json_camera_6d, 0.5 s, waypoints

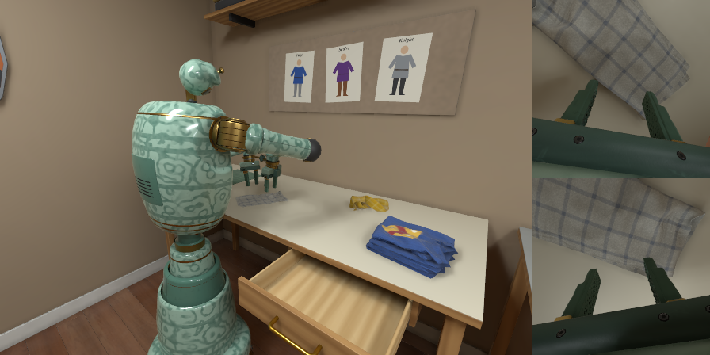R 22 53 1335, -6 91 41, 63 -28 72, 57. L -77 31 1406, 13 99 8, -67 14 -73, 58. Base. Camera 1320, -1 -96 -29
{"right": {"position": [0.022, 0.053, 1.335], "rotation": [-0.775, -0.300, 0.557, 0.629, -0.280, 0.725], "gripper": 0.057}, "left": {"position": [-0.077, 0.031, 1.406], "rotation": [0.734, -0.042, -0.678, -0.667, 0.142, -0.731], "gripper": 0.058}, "base": [0.000, 0.000, 0.000]}

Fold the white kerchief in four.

{"right": {"position": [-0.005, 0.046, 1.298], "rotation": [-0.279, -0.461, 0.842, 0.959, -0.092, 0.267], "gripper": 0.054}, "left": {"position": [-0.047, 0.005, 1.434], "rotation": [0.282, -0.081, -0.956, -0.953, 0.087, -0.289], "gripper": 0.054}, "base": [0.000, 0.000, 0.000]}
